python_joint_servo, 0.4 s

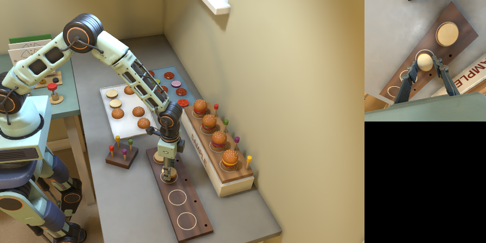R joints 8 46 -12 94 13 42 -2, 545 -154 61, 1 0 -100, 41 91 0, 45. Torso joints 426. Base. Camera 426 -918 1044, 15 71 -69, 99 -16 4
arm.servo_j([0.139, 0.796, -0.213, 1.638, 0.235, 0.725, -0.042])
arm.gripper.move(0.045)
torso.move(0.426)
base.move(0.000, 0.000, 0.000)

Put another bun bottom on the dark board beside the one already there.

arm.servo_j([0.136, 0.809, -0.212, 1.640, 0.237, 0.709, -0.039])
arm.gripper.move(0.043)
